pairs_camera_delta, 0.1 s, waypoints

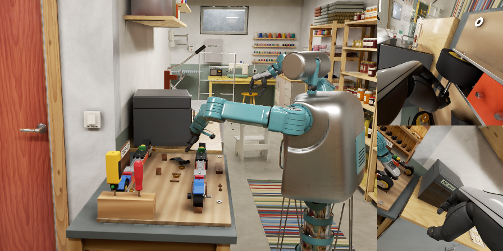R 361 -173 2147, -18 95 26, -93 -25 26, 21, tips 15 22 125, 15 72 126, 6 44 74. L -5 120 2027, -48 85 23, -9 21 -97, 7, tips 16 -32 124, 16 -63 125, 7 -45 62. Base. Camera 1495, 1 -98 -21

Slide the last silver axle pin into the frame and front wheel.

R: position x=+0 y=+0 z=+0 grip=+1 thumb thumb_x=+0 thumb_y=+0 thumb_z=+0 index index_x=+0 index_y=+0 index_z=-1 middle middle_x=+0 middle_y=+0 middle_z=+0 | L: position x=+2 y=-2 z=-2 rotation rx=+0.0 ry=+0.1 rz=-0.4 grip=-7 thumb thumb_x=+1 thumb_y=-16 thumb_z=-5 index index_x=+2 index_y=+17 index_z=-5 middle middle_x=+0 middle_y=+0 middle_z=+0 | base forward=+0 left=+0 turn_left=+0.0
